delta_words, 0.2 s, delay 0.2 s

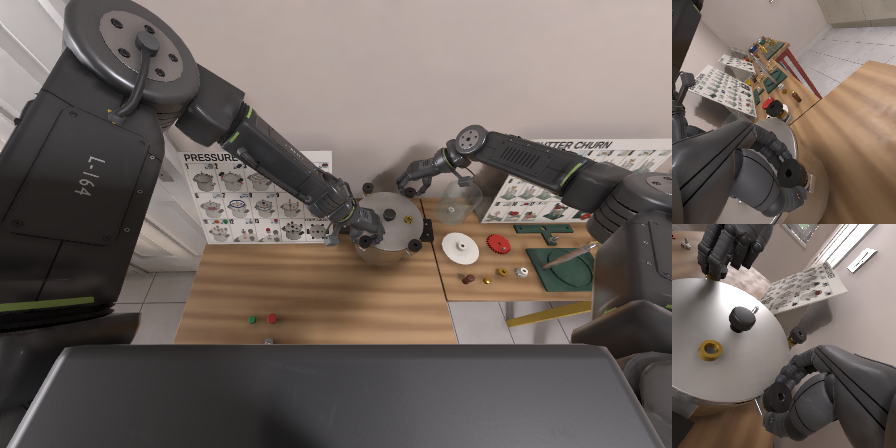R 224 517 435, 1 100 0, -98 1 21, 32, tips 13 18 104, 20 63 105, 6 63 105, -8 36 47, -18 35 43. L 75 516 271, 0 100 0, -100 0 -7, 29, tips 15 -19 104, 19 -62 105, 4 -59 104, -8 -35 47, -18 -34 43. Base. Head 0 58. Camera 680, 0 85 53, 100 0 0

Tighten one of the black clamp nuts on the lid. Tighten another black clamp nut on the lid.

R left 3 up 1 away 1 ccw 31 tipleft 1 open 2t500499500i500501500m500501500r500497504l501498504 L right 0 ccw 8 open 1t500500500i500500500m500499500r500500500l500500500
